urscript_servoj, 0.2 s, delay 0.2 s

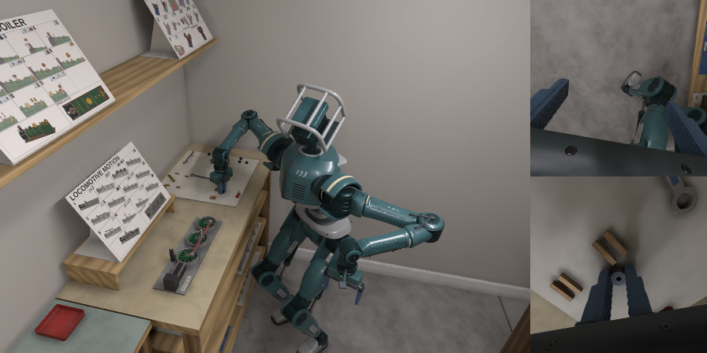R joints 71 104 -85 137 -97 78 -70, 251 -388 22, -1 0 -100, -97 -24 1, 16. L joints 90 122 -100 141 -98 84 -135, 189 420 33, 0 0 -100, 42 -91 0, 110. Torso joints 354. Base. Camera 936 1023 1107, -47 -70 -54, -84 54 2
servoj([1.2376, 1.8111, -1.4865, 2.3862, -1.6865, 1.3576, -1.2277]) # right
rq_move(217) # right
servoj([1.5763, 2.1317, -1.7457, 2.4686, -1.7053, 1.4665, -2.3619]) # left
rq_move(0) # left
set_torso([0.354])
set_base([0.000, 0.000, 0.0000])

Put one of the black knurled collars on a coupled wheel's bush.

servoj([1.3189, 1.7925, -1.3155, 2.3984, -1.5213, 1.5436, -1.2493]) # right
rq_move(238) # right
servoj([1.5762, 2.1309, -1.7459, 2.4679, -1.7053, 1.4664, -2.3617]) # left
